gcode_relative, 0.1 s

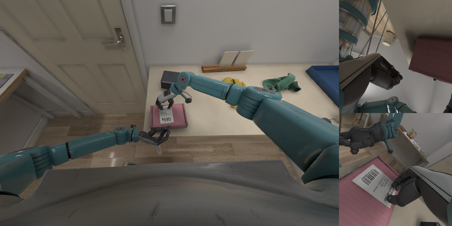R 477 6 65, 0 0 -100, -5 100 0, 25, tips 15 26 124, 21 67 125, 4 67 125. L 327 2 84, 49 -85 21, 69 52 50, 0, tips 11 -43 122, 22 -44 124, 4 -52 126. Base. Camera 109 -3 627, 50 -2 -86, -4 -100 0

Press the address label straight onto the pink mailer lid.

T1 G91 G1 X0.0 Y0.0 Z0.0 A0.0 B0.0 C0.0 S24.8
